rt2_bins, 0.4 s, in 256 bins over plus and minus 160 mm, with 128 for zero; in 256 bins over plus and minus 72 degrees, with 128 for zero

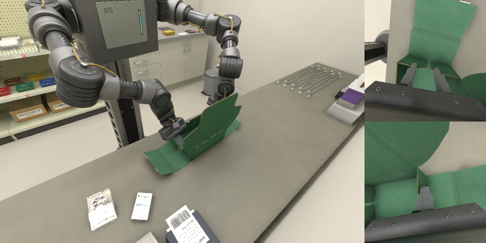R 563 -52 63, 51 13 -85, 1 -99 -15, 0. L 553 187 83, -10 0 -100, 99 -8 -10, 43. Camera 883 -397 630, -52 54 -66, 69 72 4

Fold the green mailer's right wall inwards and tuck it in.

0 124 111 133 130 130 129 255 128 128 128 128 128 128 147
